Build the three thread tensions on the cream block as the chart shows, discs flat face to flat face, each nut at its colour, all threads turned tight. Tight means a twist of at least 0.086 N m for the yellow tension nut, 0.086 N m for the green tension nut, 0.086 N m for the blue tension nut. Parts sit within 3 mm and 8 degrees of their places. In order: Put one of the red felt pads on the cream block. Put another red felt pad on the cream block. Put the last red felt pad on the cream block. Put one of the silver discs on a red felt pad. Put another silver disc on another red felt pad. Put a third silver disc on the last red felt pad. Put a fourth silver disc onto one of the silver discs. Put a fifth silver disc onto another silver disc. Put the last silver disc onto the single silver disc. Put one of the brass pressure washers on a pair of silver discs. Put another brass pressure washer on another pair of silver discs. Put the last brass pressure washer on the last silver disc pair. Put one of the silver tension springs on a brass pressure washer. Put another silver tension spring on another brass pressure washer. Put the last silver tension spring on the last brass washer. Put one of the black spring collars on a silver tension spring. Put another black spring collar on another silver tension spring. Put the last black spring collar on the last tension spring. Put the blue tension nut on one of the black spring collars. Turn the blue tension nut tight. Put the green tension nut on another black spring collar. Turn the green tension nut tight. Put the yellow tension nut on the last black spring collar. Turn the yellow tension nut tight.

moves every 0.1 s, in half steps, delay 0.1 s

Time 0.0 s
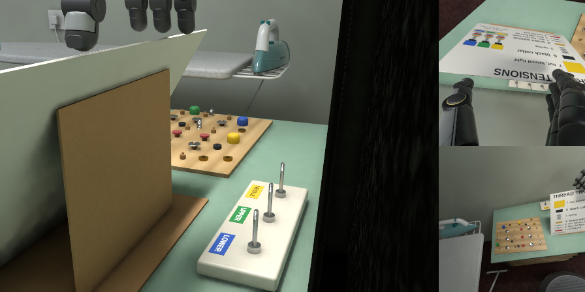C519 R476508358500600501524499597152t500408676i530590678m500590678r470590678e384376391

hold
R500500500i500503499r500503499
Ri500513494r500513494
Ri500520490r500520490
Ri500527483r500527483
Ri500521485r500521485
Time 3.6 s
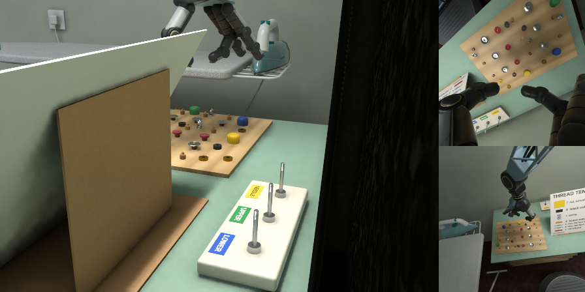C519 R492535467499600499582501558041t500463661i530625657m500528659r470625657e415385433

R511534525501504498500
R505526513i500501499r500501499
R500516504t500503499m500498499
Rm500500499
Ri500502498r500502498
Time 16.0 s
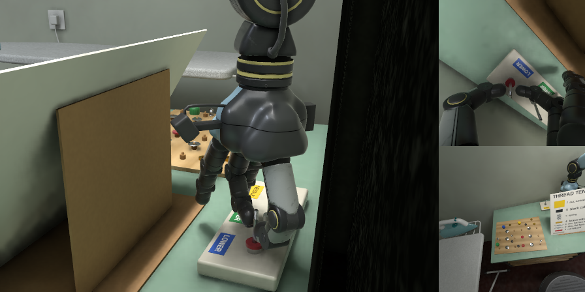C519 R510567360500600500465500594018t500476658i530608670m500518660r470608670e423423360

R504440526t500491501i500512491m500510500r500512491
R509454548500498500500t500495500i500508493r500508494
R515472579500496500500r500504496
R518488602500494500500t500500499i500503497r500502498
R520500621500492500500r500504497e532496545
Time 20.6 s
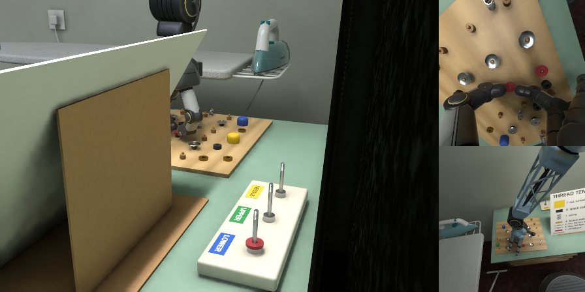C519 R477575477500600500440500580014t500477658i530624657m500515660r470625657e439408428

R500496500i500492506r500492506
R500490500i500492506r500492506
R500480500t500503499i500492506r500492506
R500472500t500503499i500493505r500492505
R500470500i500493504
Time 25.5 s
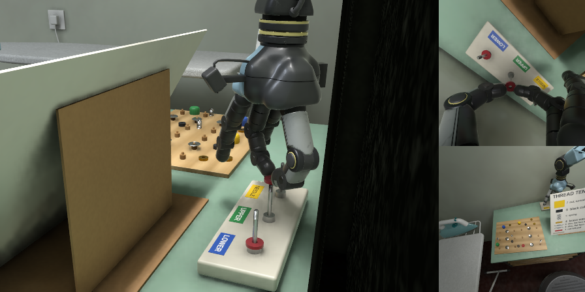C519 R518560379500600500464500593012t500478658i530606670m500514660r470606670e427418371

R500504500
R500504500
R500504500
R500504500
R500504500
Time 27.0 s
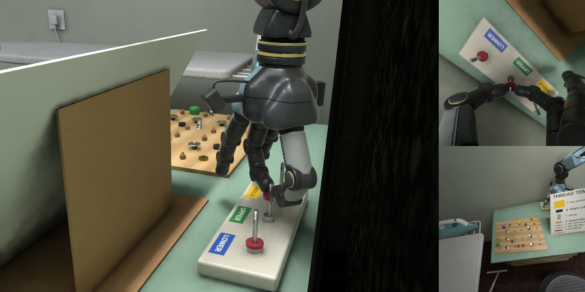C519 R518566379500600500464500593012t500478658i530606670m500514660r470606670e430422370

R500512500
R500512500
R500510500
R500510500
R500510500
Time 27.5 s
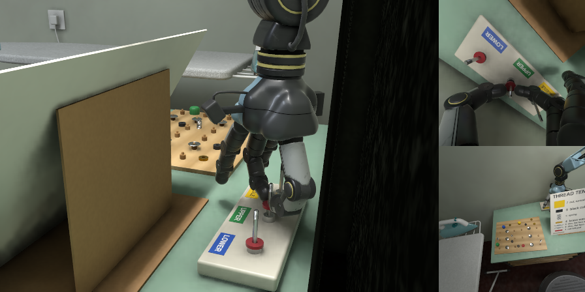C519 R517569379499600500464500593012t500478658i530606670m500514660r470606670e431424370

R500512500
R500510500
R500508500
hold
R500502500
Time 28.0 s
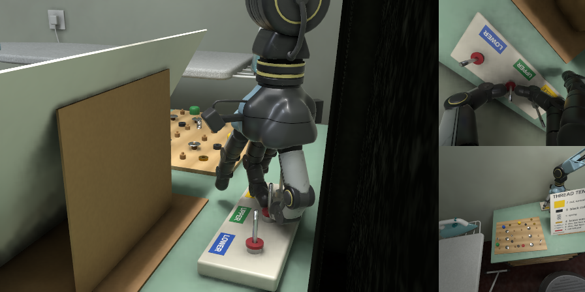C519 R517572379500600500464500593012t500478658i530606670m500514660r470606670e432425370

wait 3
Rt500501499m500498499
R500498500t500501500m500499500
Rt500499500m500501500
R500494500
R500480500t500498500m500502500
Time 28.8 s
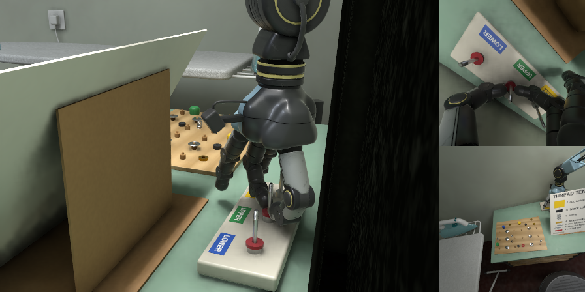C519 R517572379500600500464500593013t500478658i530606670m500514661r470606670e432425370

R499464502t500496500i500509495m500506500r500508495e485482495
R501446503t500493500i500512492m500509500r500512492
R501436507t500491501i500513491m500511500r500513491
R506438527t500492501i500510492m500510500r500511492
R510452551t500495500i500507494r500507494
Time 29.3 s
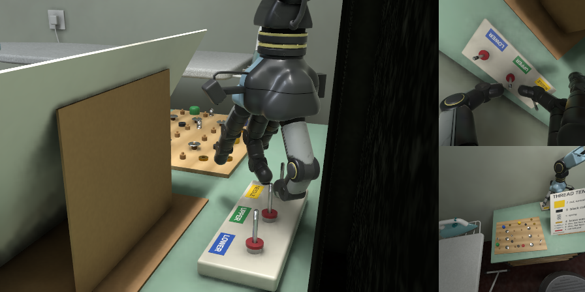C519 R518561380500600500464500593028t500472658i530617663m500523661r470617663e428419370

R516474582t500499499i500504496r500504497
R521490606r500501499
R524500623i500502499r500504496
R522506626
R517508619
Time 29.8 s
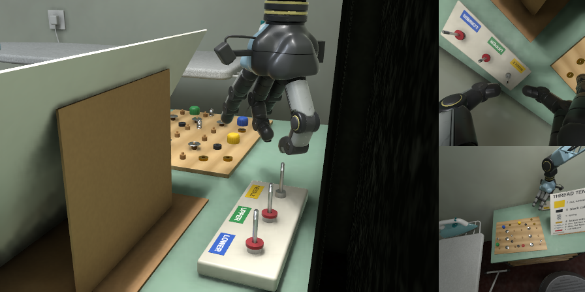C519 R522555402500600500464500593038t500468658i530624657m500530661r470622659e432415382

R508508609501498498500r500504496
R498508602
R486508599
R473508595
R461508592
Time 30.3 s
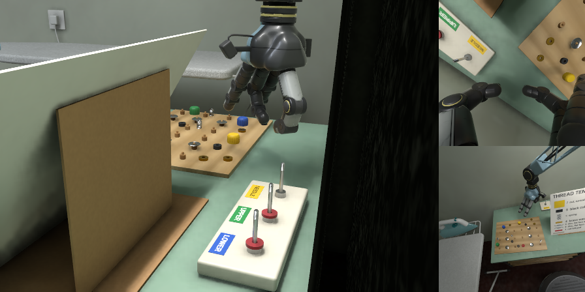C519 R523557431500600499464501593038t500468658i530625657m500530661r470622660e439415398

R448506586
R438506584
R423508579e488472536
R410508578502498501500
R401510574
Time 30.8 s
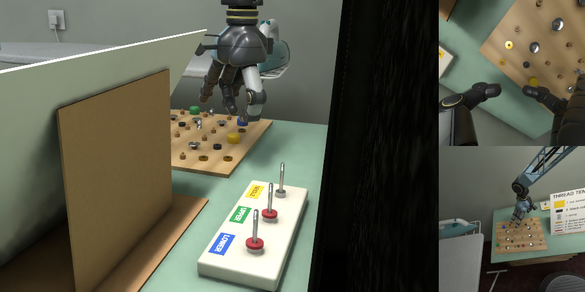C519 R508559454500600499464501593038t500468658i530625657m500530661r470622660e437409410

R393508573
R388508568
R390508565
R399512560
R410516554
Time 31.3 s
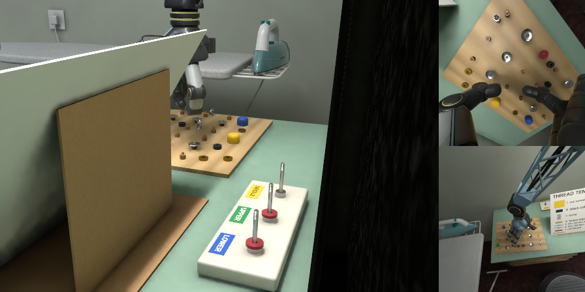C519 R479562472501600500463500593038t500468658i530625657m500530661r470622660e431398424

R427520542
R446524533
R468528518
R484526511
R495516502
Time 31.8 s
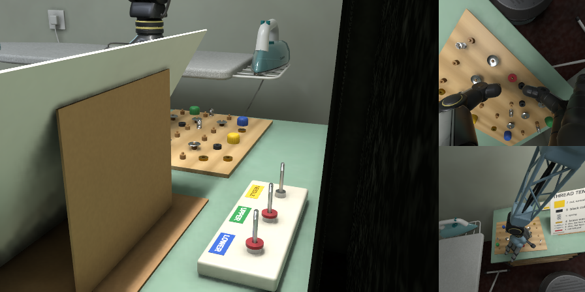C519 R462567483500600500463500593038t500468658i530625657m500530661r470622660e429396437

hold
hold
hold
hold
R500510500t500502500m500498499r500503497
R498520499t500505500m500494499
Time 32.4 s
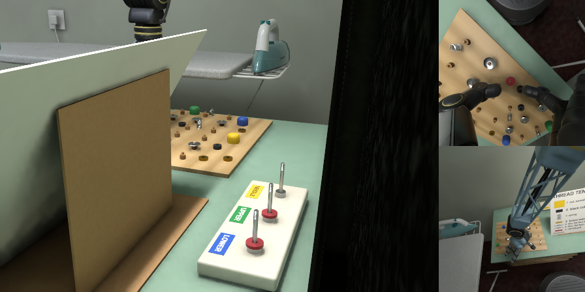C519 R461569483500600500463500593038t500468658i530625657m500530661r470622660e430398438

R498524499
R500520500t500504500m500495500
R500516500t500503500m500495500
R500510500m500495500
Rt500503500m500495500
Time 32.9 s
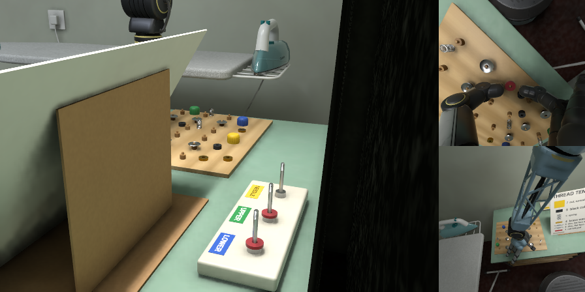C519 R461575483500600500463500593026t500473658i530625657m500523660r470621661e433401441

Rt500504500m500495500
Rt500504500m500495500
Rt500504500m500495500
Rt500504499m500495500
Rt500504499m500495500
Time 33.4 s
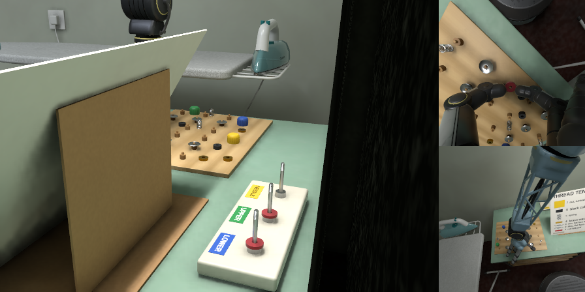C519 R461575483500600500463500593014t500478658i530625657m500515660r470621661e433401441

Rt500500499m500499499
Rt500502498i500497503m500496497r500501499
R500498500i500494505r500498502
R500492500t500503499i500492506m500495498r500496503
R500482500i500493506r500497503
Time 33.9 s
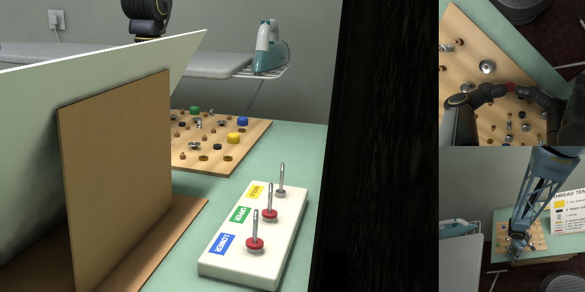C519 R461575483500600500463500593013t500478658i530622659m500514660r470619662e433401441

R498474499i500492506r500497502
R498468499i500492505r500497502
R500470500i500497502
R500482500i500496502
Ri500495503
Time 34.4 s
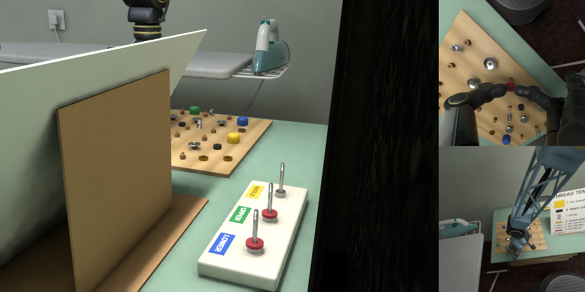C519 R461568483500600500463500593012t500478659i530610668m500514660r470610669e429397438

hold
hold
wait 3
R499498497
hold
hold
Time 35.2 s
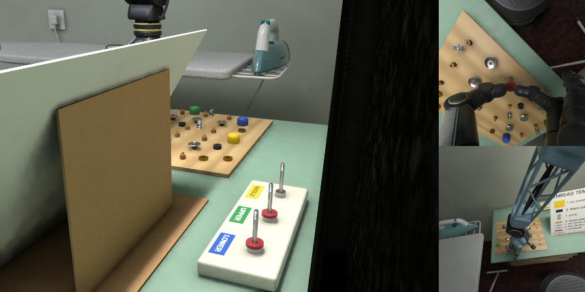C519 R461568483500600500463500593012t500478659i530606671m500514660r470609670e429396437

hold
R506486496
R517472492
R539468480
R564472470
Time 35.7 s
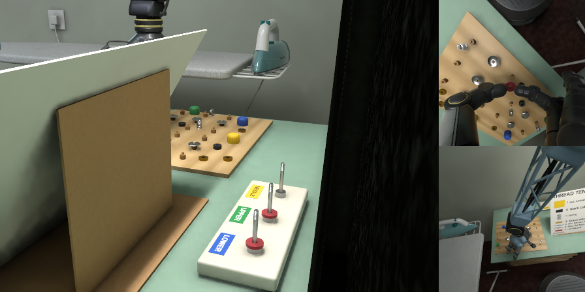C519 R463565482500600500463500593012t500478659i530606671m500514660r470609670e428395435

R589482457
R604488448
R613492443
R613492443
R606494440
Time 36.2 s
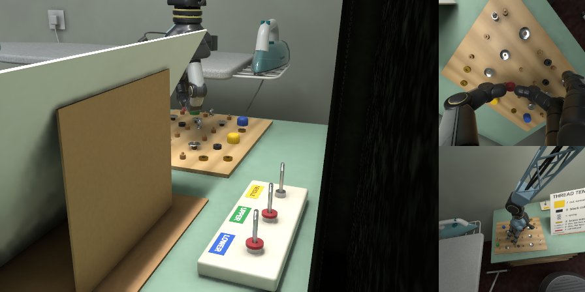C519 R486560471499600500463499593012t500478659i530606671m500514660r470609670e432400421

R598494437
R589494428499502497500
R582494419
R570494408e509530445
R558492401
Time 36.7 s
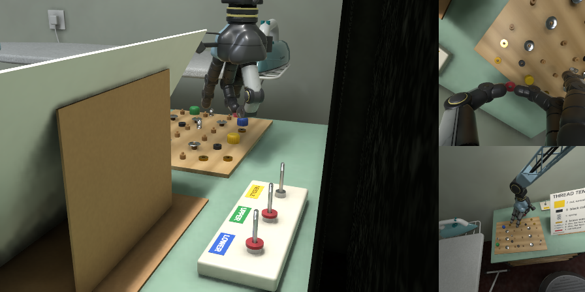C519 R512558453500600500464500593012t500478659i530606671m500514660r470609670e439410409

R540494395500502500500
R528494394
R518494387
R511494382
R504496388
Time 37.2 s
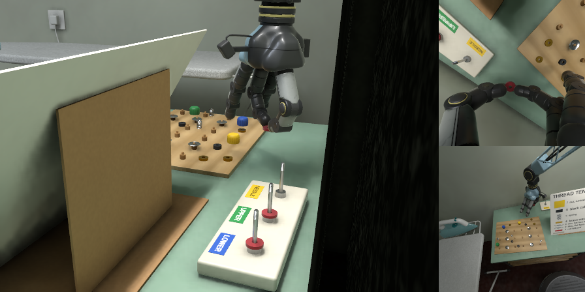C519 R523557425499600500464499593012t500478659i530606671m500514660r470609670e437415393

R503498401
R504500417
R503506434
R502514457
R502516477
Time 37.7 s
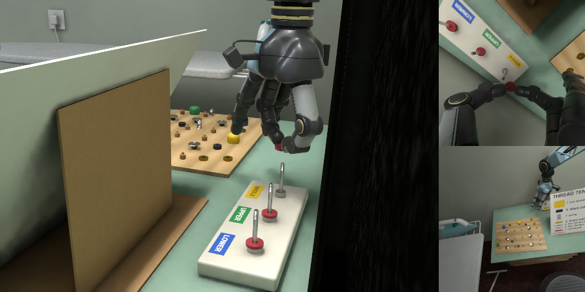C519 R524557401500600501464499593012t500478659i530606671m500514660r470609670e433418381

R500510491
R499502497498500499500
hold
hold
R500502500
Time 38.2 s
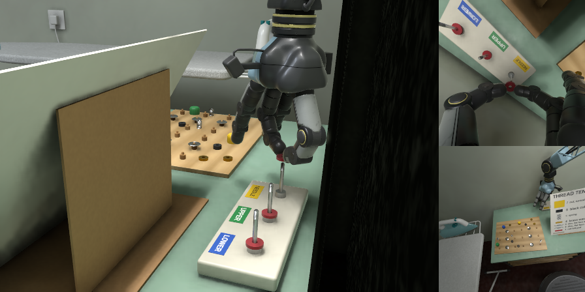C519 R524559398500600500464500593012t500478659i530606671m500514660r470609670e434419380

R500504500
R500504500
R500504500
R499504502
R499506502
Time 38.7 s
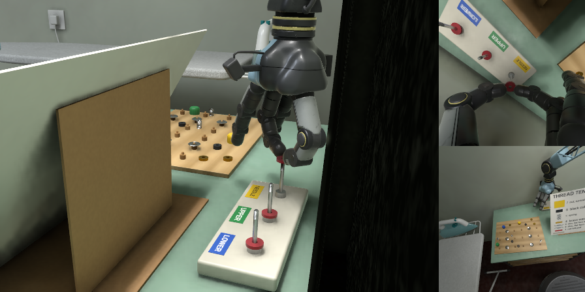C519 R524560398500600500464500593012t500478659i530606671m500514660r470609670e434419380

R500504500
R500502500
R500502500
R500506500
R500506500
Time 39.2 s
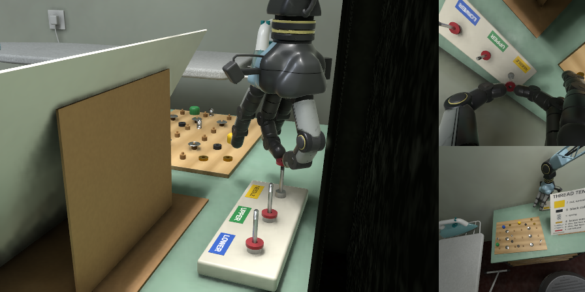C519 R524561398500600500464500593012t500478659i530606671m500514660r470609670e434420380

R500508500
R500510500
R500512500
R500512500
R500512500
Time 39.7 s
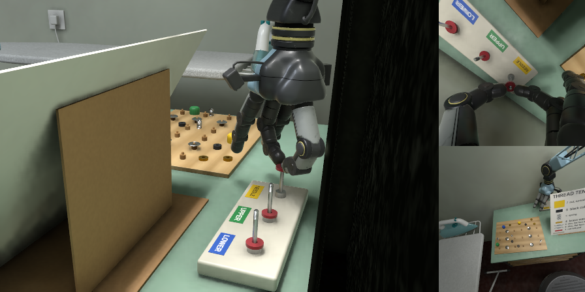C519 R524563398500600500464500593012t500478659i530606671m500514660r470609670e435421380

R500512500
R500512500
R500510500
R500510500
R498510499
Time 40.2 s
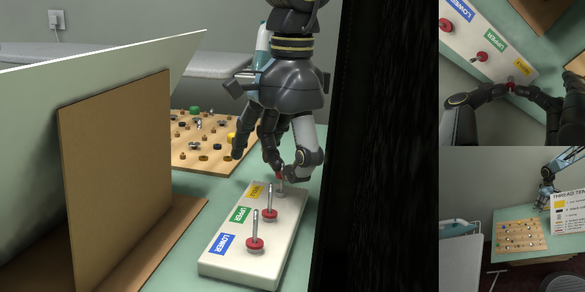C519 R524566398500600500464500593012t500478659i530606671m500514660r470609670e436423380

R498512499
R500512500
R501512498
R501512498
R500512500
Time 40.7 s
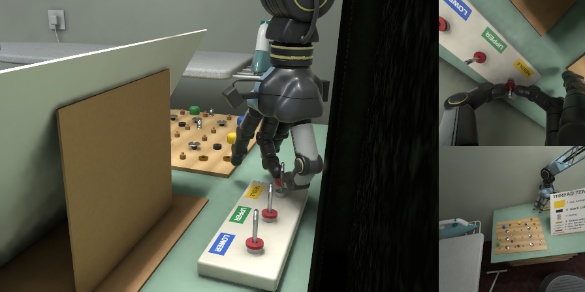C519 R524569398500600500464500593012t500478659i530606671m500514660r470609670e438425380

R500510500
R500508500
R500506500
hold
hold
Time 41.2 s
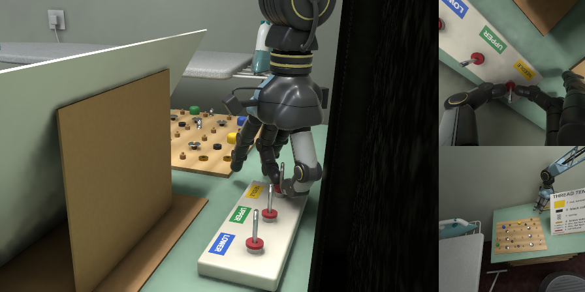C519 R524572398500600500464500593012t500478659i530606671m500514660r470609670e438426380

hold
Rt500502499m500497498r500503498
R500498500t500500499m500499500r500501500
R500496500t500499500m500501500
R500494500
R500482500t500498500m500502500r500498501
R500464500t500496500i500509495m500506500r500507495
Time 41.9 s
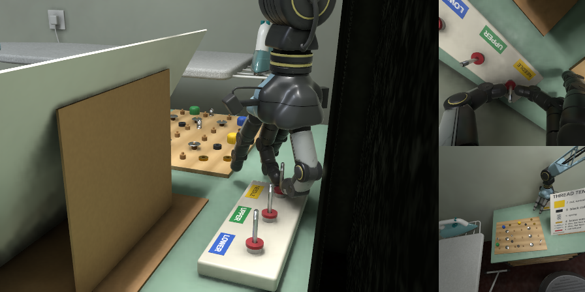C519 R524571398500600500464500593013t500478658i530606671m500515660r470609669e438426380

R499444502t500494500i500514491m500509500r500512491e478474495
R499436508t500491500i500513490m500511500r500513490e477468498
R499442526t500490501i500506495m500511500r500509493
R499456552t500493501i500505496r500505495
R498476582t500497500i500503497
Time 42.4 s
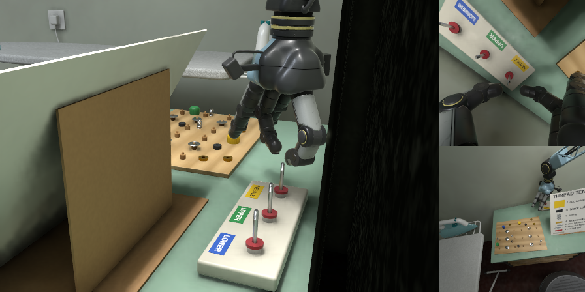C519 R524558400500600500464500593034t500469658i530617663m500527661r470622660e434418380

R498492607500502500500t500500499i500505496r500503497
R500504623500514500500i500505496
R498510631500526500500i500505496r500505496
R496514632502540501500i500504496r500505496
R493512633502550501500r500503497
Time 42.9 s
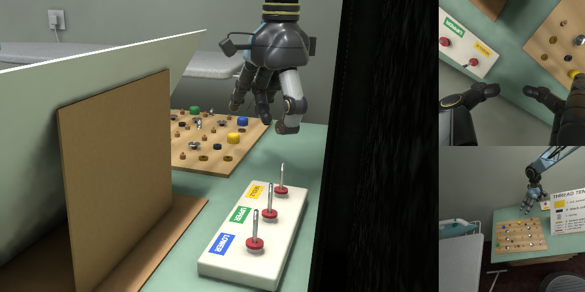C519 R523556428500600500474500597040t500467658i530622659m500531661r470622660e438414396

R489512631500556500500i500503497
R485512631500558500500r500502498
R479512631500560500500
R472512626500562500500i500505496
R460512623501558498500
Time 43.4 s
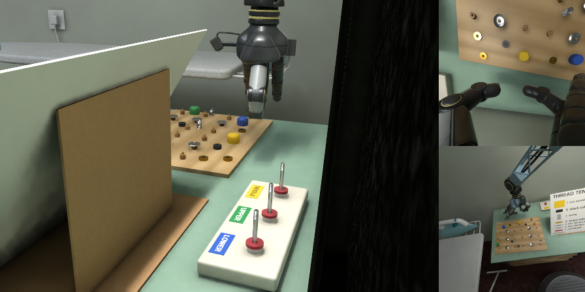C519 R520560462499600500525500597040t500467658i530622660m500531661r470623659e443413423

R451512618501552498500i500502498
R448514606500540500500
R452516592500530500500
R459522572500518500500
R467526553
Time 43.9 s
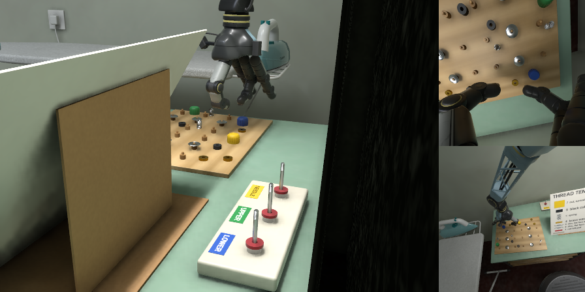C519 R508564492500600500564501577040t500467658i530625657m500531661r470623658e441411447

R482528531
R493526515
R498516504
hold
hold
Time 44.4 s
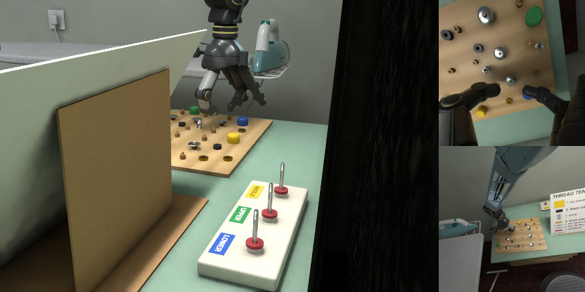C519 R503570499500600499566501575040t500467658i530625657m500531661r470623658e441414454

R498498499
R498500499t500502500m500498499r500502498
R500510500t500506500m500494499
R500520500
R500526500m500495500r500502498
R500522500t500503500m500495500
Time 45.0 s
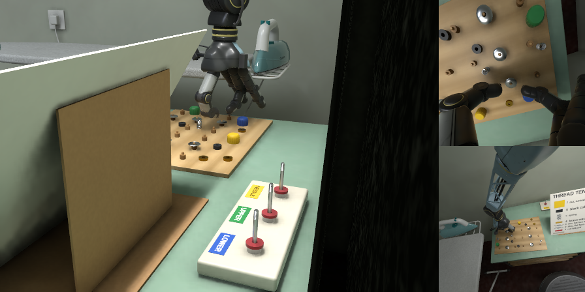C519 R503572500499600500566501575032t500471658i530625657m500526660r470622659e442415454

R500516500m500495500
R500510500t500503500m500495500
R499504497t500504500m500495500
Rt500504500m500495500
Rt500504499m500495500
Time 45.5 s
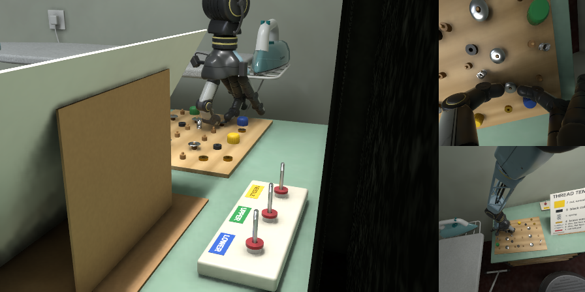C519 R503576500500600500566501575021t500475658i530625657m500519660r470622660e444417455

R500500500t500504499m500495500
Rt500500499i500499501m500498499r500502498
Rt500501499i500494505m500497498r500499501
Ri500493506r500496503
R500500500t500503499i500493506m500496498r500495504
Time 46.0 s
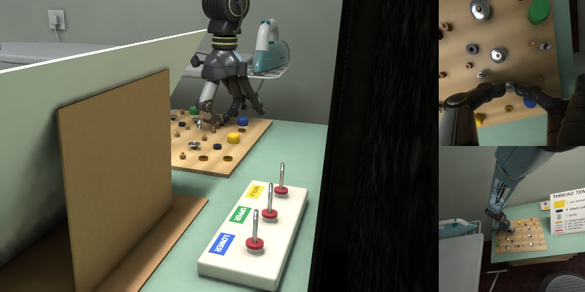C519 R503576500500600500566500575016t500477658i530623658m500516660r470621661e444417455

R500496500i500492506r500496503
R500490500i500492506m500496499r500494504
R500480500
R498474499i500495503r500495504
R498470499r500494504
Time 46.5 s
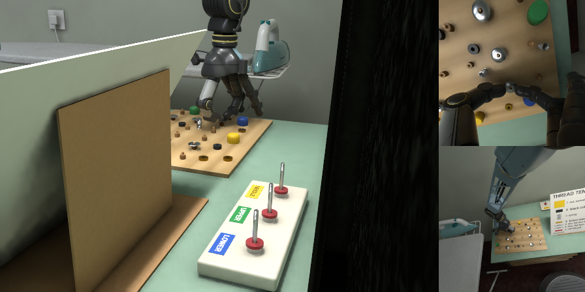C519 R503574500500600500566500575015t500477658i530612667m500515660r470612667e443416455

R500470500i500497502r500496502
R502480501i500497502r500501499
Ri500497502r500499500
Ri500498501r500497502
hold
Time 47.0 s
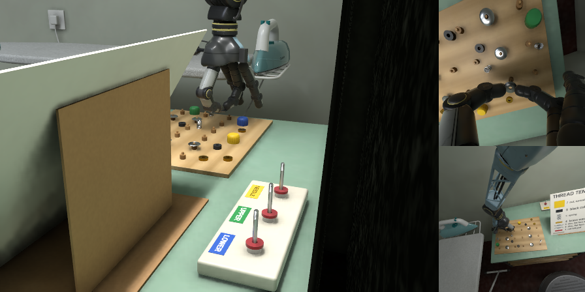C519 R503568499500600500566500575015t500477658i530607671m500515660r470609669e441413454

R500496500
R505486494
R515472485
R537468466500496500500
R557472447500490500500e515508447
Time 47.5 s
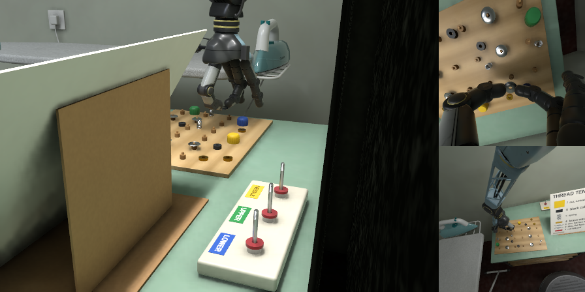C519 R504566498500600500566501575015t500477658i530606671m500515660r470605671e440411452

R570484433502484501500e523520438
R574492428502480501500e526528442
R564496426500480500500e522526446
R552496423500480500500e514518445
R536496409500476500500e508510438
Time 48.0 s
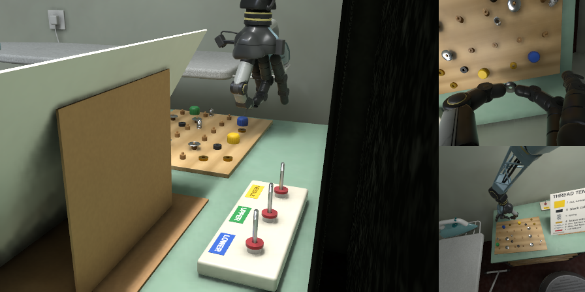C519 R521561482499600500554500584015t500477658i530606671m500515660r470605671e445416438

R527494396501472498500e501504428
R513494383501468498500e492496415
R503494372498464499500e486494408
R494494366498462499500e481492406
R488494365500462500500e476492406
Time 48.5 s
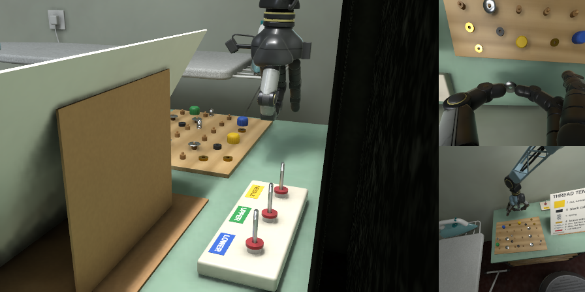C519 R528560454500600500529500596015t500477658i530606671m500515660r470605671e445417418

R482494365500460500500
R479494366500460500500
R474494368499462502500
R471494369499466502500
R469494368499468502500
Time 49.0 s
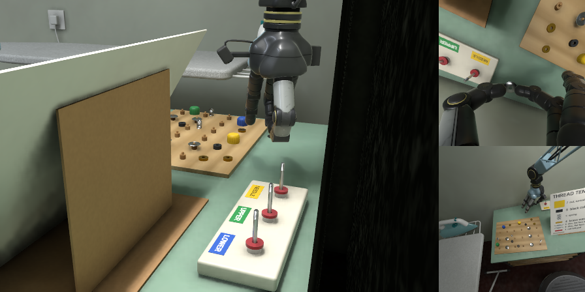C519 R523558418500600500493500600015t500477658i530606671m500515660r470605671e437415393

R469494368500470500500
R469494368500474500500
R468494370500478500500
R473496380500486500500
R474498392
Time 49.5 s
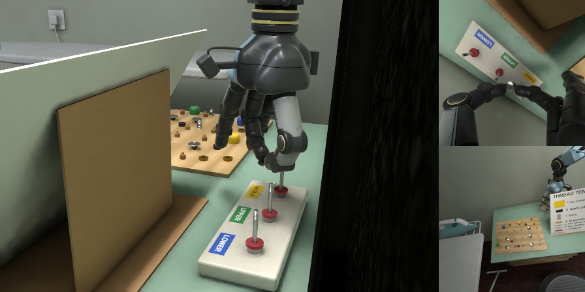C519 R515557383500600500467500594015t500477658i530606671m500515660r470605671e426415372

R478502411m500496497
R484506429e481514465
R490512454e490516474
R494516473
R498510490
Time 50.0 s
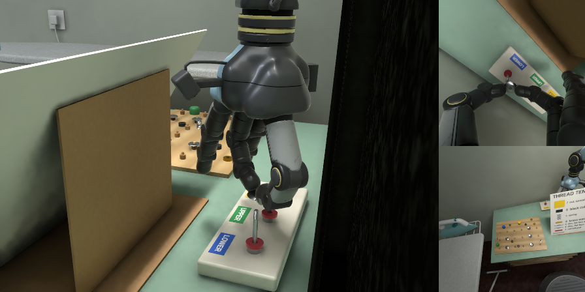C519 R511558362500600501464500593015t500477658i530606671m500515659r470605671e419418361

hold
hold
hold
R500502500
R498504499
R498506499
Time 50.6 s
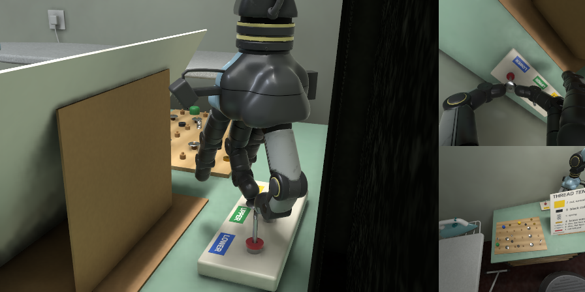C519 R510559360500600500465500594015t500477658i530606671m500515659r470605671e419418360

R500506500
R500504500
R500504500
hold
R500504500
